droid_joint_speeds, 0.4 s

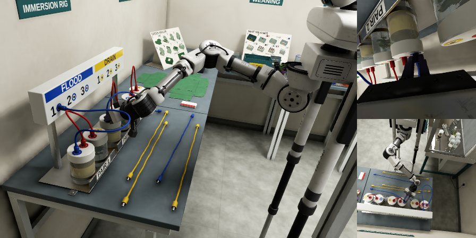R joints 20 105 -113 92 46 -78 110, 918 119 151, 77 -36 -53, 43 90 1, 14. Torso joints 688. Camera 484 960 668, 16 -86 -48, -97 -22 8

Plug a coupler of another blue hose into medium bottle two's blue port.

[0.04, 0.08, 0.04, 0.11, -0.06, -0.08, 0.03, 1.00, -0.001]
